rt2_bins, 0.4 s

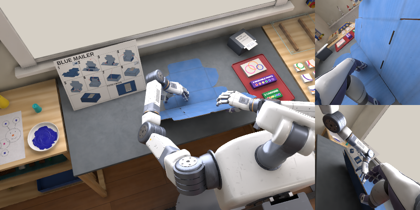R 399 -74 177, 30 38 -88, 55 68 48, 42, tips 14 19 124, 21 75 125, 4 75 125, -12 76 122, -27 78 109. L 570 104 16, -11 -2 -99, 13 99 -4, 96, tips 16 10 123, 21 -106 124, 4 -107 125, -13 -107 122, -28 -104 102. Base. Camera -97 369 1349, 44 -11 -89, -24 -97 0

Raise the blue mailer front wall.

0 113 128 114 130 126 128 143 128 127 128 128 128 128 128 128 128 128 128 128 128 128 128 128 128 128 128 128 128 0 127 128 128 128 128 128 128 128 128 128 128 128 128 128 128 128 128 128
